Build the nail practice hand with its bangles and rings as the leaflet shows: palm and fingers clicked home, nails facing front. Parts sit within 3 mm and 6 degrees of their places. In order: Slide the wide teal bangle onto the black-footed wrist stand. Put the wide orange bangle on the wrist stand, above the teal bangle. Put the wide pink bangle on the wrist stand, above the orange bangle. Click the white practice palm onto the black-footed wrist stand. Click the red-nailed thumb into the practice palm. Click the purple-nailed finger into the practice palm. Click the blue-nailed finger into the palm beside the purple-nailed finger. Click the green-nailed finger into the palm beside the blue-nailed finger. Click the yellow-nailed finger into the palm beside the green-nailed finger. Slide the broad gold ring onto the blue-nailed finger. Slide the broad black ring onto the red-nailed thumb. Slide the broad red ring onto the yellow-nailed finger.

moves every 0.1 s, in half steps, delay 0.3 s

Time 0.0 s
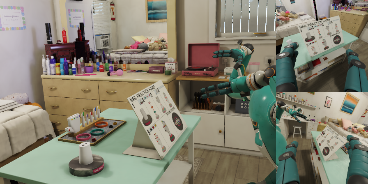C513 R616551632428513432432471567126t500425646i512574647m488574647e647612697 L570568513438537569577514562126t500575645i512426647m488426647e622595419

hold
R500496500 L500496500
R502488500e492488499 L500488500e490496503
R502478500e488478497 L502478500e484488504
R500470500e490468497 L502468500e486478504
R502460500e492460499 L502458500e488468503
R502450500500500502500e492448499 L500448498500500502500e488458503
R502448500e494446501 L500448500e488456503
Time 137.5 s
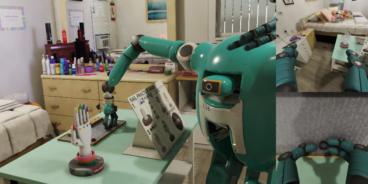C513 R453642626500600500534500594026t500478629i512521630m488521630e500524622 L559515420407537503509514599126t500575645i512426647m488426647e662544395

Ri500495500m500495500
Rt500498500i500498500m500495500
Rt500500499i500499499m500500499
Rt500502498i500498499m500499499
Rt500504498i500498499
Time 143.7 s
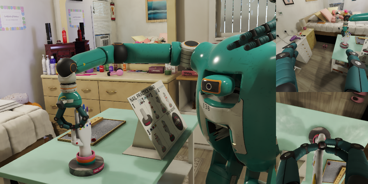C513 R432596500501600503401500517016t500482630i512515630m488515630e474529561 L559515420407537503509514599126t500575645i512426647m488426647e663544395

R500546500
R500540500
R498526499
R498512499
hold
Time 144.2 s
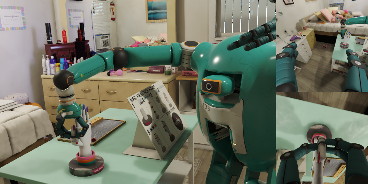C513 R432606500503599515401500517016t500482630i512515630m488515630e474534552 L559515420407537503509514599126t500575645i512426647m488426647e663544395

hold
R500500500i500498499m500498499
Rt500501500i500499500m500499500
R498498499t500499500i500501500m500501500
R498494499t500498500i500502500m500502500
R500478500t500496500i500504500m500504500
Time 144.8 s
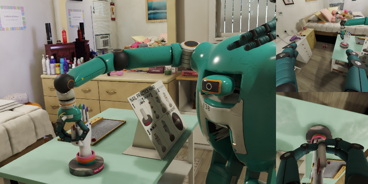C513 R432608500503599515401500517016t500482630i512514630m488515630e474536551 L559515420407537503509514599126t500575645i512426647m488426647e663544395

R502458501t500496500i500505500m500505500
R502430501i500505500m500505500
R502406501t500499500
R506394505497502503500
R513392513496506505500
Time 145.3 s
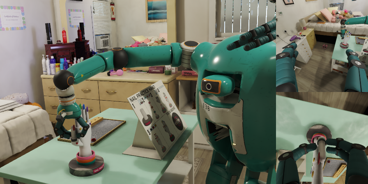C513 R432603500503599515401500517023t500478630i512518630m488518630e474533552 L559515420407537503509514599126t500575645i512426647m488426647e663544395

R520394526494514508500
R526398534491518514500
R533406545489524517500
R534418553487528516500
R529446562489530514500
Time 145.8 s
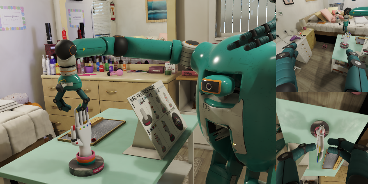C513 R434576503499599512403496522027t500477630i512521630m488521630e475520560 L559515420407537503509514599126t500575645i512426647m488426647e663544395

R523482570490532510500
R513524575491534505500
R504556578494534501500
R496578574497532497500
R491588568497530495500e521512553
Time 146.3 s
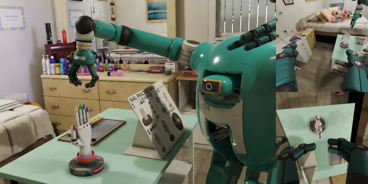C513 R442558518486599503413486547027t500477630i512521630m488521630e480511584 L559515420407537503509514599126t500575645i512426647m488426647e663544395

R490590566497528495500
R491588565497526495500
R490590566497526495500
R488590565498528496500
R489590564498528496500
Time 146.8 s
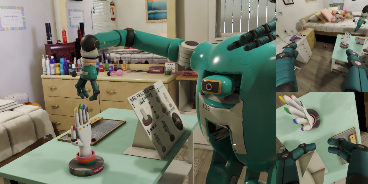C513 R441581539489599503432490573027t500477630i512521630m488521630e487516603 L559515420407537503509514599126t500575645i512426647m488426647e662544395

R491590565498526496500
R490590566497526495500
R490588566495526496500
R490590566497528497500
R491590565498528496500
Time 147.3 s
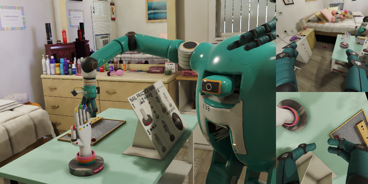C513 R439603555494600503450494586027t500477630i512521630m488521630e489520608 L559515420407537503509514599126t500575645i512426647m488426647e662544395

R491586562498526496500
R492580558497522497500
R493560543498518499500
R496540530498512499500
R499520514
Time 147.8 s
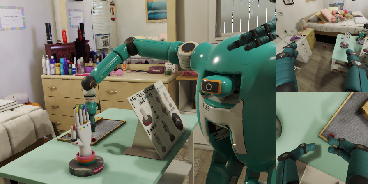C513 R437627572499600501473498596027t500477630i512521630m488521630e489527610 L559515420407537503509514599126t500575645i512426647m488426647e662544395

hold
hold
hold
R500512500t500502499i500499500m500498500e497502495
R500524500e493508489
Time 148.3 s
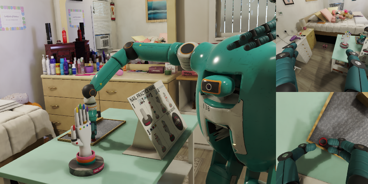C513 R436636579500600500482500598027t500477630i512521630m488521630e488532609 L559515420407537503509514599126t500575645i512426647m488426647e662544395

R500528497t500502500
R498524499
R500516500
R500506500
Rt500499501
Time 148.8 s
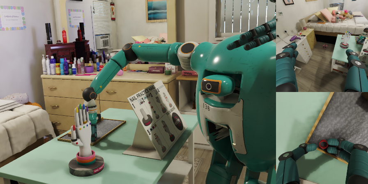C513 R437641579500600500482500598024t500479629i512520630m488520630e487533608 L559515420407537503509514599126t500575645i512426647m488426647e663544395

R502504501
Rt500502501i500496500m500496500
R502502501t500503501m500495500
R502500501t500504501i500496501
Ri500496500m500495500
Rt500498500i500495500m500501500
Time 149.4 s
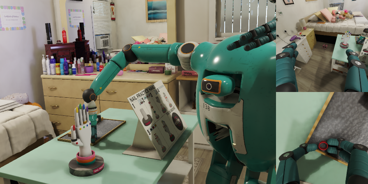C513 R436642579500600500482500598022t500480629i512520630m488519630e487534607 L559515420407537503509514599126t500575645i512426647m488426647e663544395

Rt500499500i500499500m500499500
Rt500502499i500499499m500498499
Rt500504498i500499498m500496498
Rt500503499i500499499m500498499
Ri500498499m500497499
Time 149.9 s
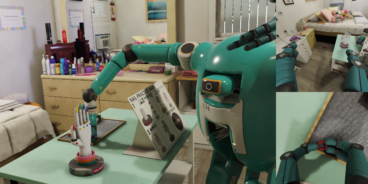C513 R436642579500600500482500598017t500482629i512515631m488516631e487534607 L559515420407537503509514599126t500575645i512426647m488426647e663544395

hold
R500498500
R501482498500502500500t500503499
R500462497500504500500
R499436489499512502500
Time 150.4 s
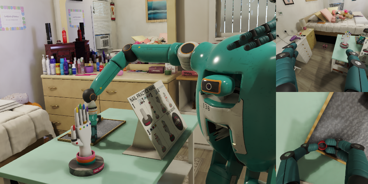C513 R437642579500600500482500598016t500483629i512515630m488515631e487534607 L559515420407537503509514599126t500575645i512426647m488426647e663544395

R502420478497520500500
R502422468497528500500
R501434464497534500500i500497499
R500444462497538500500m500496498
R502448463496538499500t500504499
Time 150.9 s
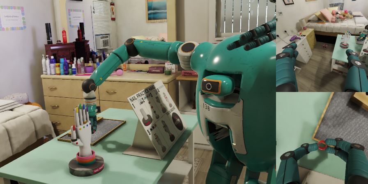C513 R437627576500600499493501600015t500483629i512515630m488515631e489527610 L559515420407537503509514599126t500575645i512426647m488426647e663544395

R500448462494536501500
R500448462496536502500
R500450462497538500500
R500450462497538500500
R500448462497536500500
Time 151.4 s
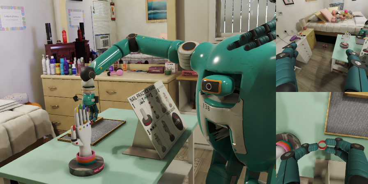C513 R436612566498600496527504596015t500483629i512515631m488515631e491522611 L559515420407537503509514599126t500575645i512426647m488426647e663544395

R500448462497536500500
R500450462496538499500
R500450462494536501500
R500448462496536502500
R500448462497536500500e493484484
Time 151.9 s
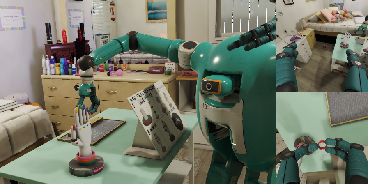C513 R436598555495600495558507581015t500483630i512515631m488515631e491519610 L559515420407537503509514599126t500575645i512426647m488426647e663544395

R502450460497536500500
R500450462497538500500
R500448462497538500500
R500450462497536500500
R500452462497536500500
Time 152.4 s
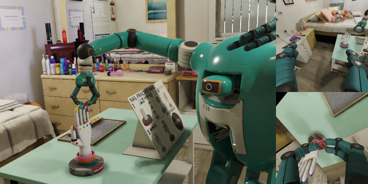C513 R436584545492600494582510557015t500483630i512515631m488515631e489516606 L559515420407537503509514599126t500575645i512426647m488426647e662544395

R500458459497538500500
R498464458498538499500
R500470456497536497500
R500476456498536496500
R499482453499536494500
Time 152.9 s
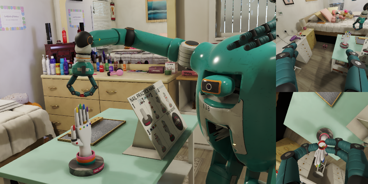C513 R436572534490599495596511525015t500483630i512515631m488515631e486514600 L559515420407537503509514599126t500575645i512426647m488426647e662544395

R499490450499536494500
R499494450499536494500
R499502450499536494500
R498508449501536493500
R496514451501534493500
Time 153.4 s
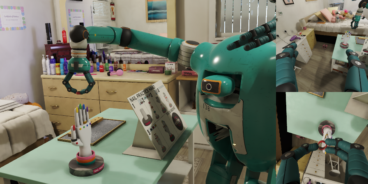C513 R436567521492600497599507491015t500483630i512515631m488515631e481513588 L559515420407537503509514599126t500575645i512426647m488426647e662544395

R497516453501530493500e490502448
R499516463499524494500
R499510476501516496500
R500506490
hold
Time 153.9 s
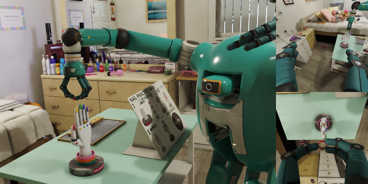C513 R435570509499600500592501461015t500483630i512515631m488515631e477514574 L559515420407537503509514599126t500575645i512426647m488426647e662544395

hold
hold
hold
R497514500
R497528500
R497534500
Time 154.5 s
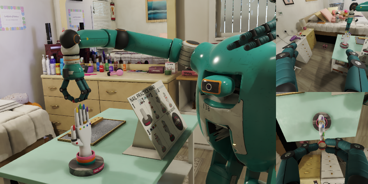C513 R435571506500600500590500457015t500483630i512515631m488515631e476515570 L559515420407537503509514599126t500575645i512426647m488426647e662544395

R497532500
R500534500
R500542500
R500550500
R498556499
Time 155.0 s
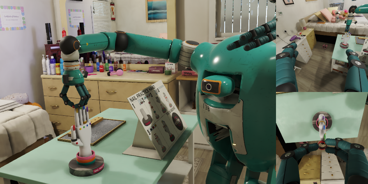C513 R435577507500600500590500457015t500483630i512515631m488515631e476517570 L559515420407537503509514599126t500575645i512426647m488426647e662544395

R498554499
R500548500
R500534500
R500522500
R498510499
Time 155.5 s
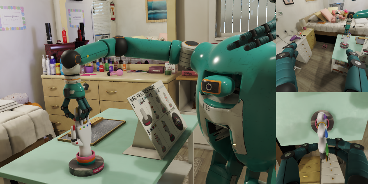C513 R435590507500600500590500457015t500483630i512515631m488515631e475523570 L559515420407537503509514599126t500575645i512426647m488426647e662544395

hold
hold
R499500502t500502499i500499500m500498499
Rt500499500i500499500m500499500
R500498500t500498500i500502500m500501500
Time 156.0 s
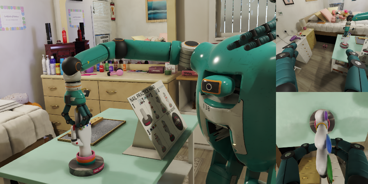C513 R435596507500600500590500457015t500483630i512515631m488515631e474525570 L559515420407537503509514599126t500575645i512426647m488426647e662544395

R500494500t500497500i500503500m500503500
R500482500t500496500i500505500m500505500
R500466500t500496500i500505500m500506500
R502444501m500504500
R503426500
R504412498
R510410498497502503500
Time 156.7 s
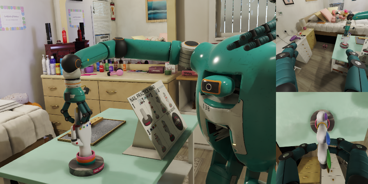C513 R435590507500600500590500457025t500478630i512520631m488520631e475522570 L559515420407537503509514599126t500575645i512426647m488426647e662544395

R534426489491502511500
R562448481485500519500e516464549
R576464474483500525500
R580474472483500525500
R577480472484500523500
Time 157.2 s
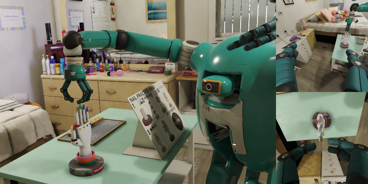C513 R438570505496600497590502456027t500477630i512522631m488522631e477515573 L559515420407537503509514599126t500575645i512426647m488426647e662544395

R569478476485500519500
R552480483490500512500
R534484489
R517490495
R506496499498498499500
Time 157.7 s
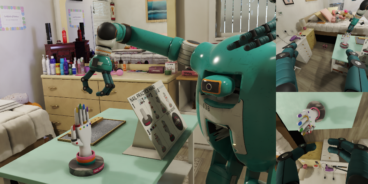C513 R457562498475595482588515455027t500477630i512522631m488522631e480509584 L559515420407537503509514599126t500575645i512426647m488426647e662544395

R499500502
R499502502500500500500
hold
hold
hold
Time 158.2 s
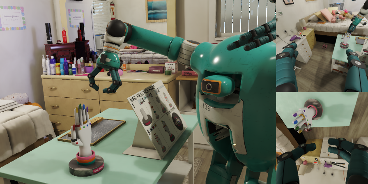C513 R462560497473594479588516455027t500477630i512522631m488522631e481508584 L559515420407537503509514599126t500575645i512426647m488426647e662544395

hold
hold
hold
hold
hold
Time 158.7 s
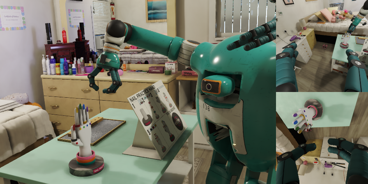C513 R462560497472594480588516455027t500477630i512522631m488522631e481508584 L559515420407537503509514599126t500575645i512426647m488426647e662544395

hold
hold
hold
hold
hold
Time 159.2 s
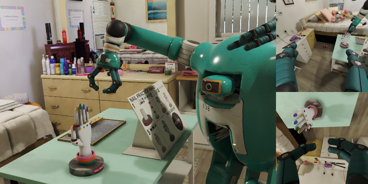C513 R462560497472594480588516455027t500477630i512522631m488522631e481508584 L559515420407537503509514599126t500575645i512426647m488426647e662544395

done
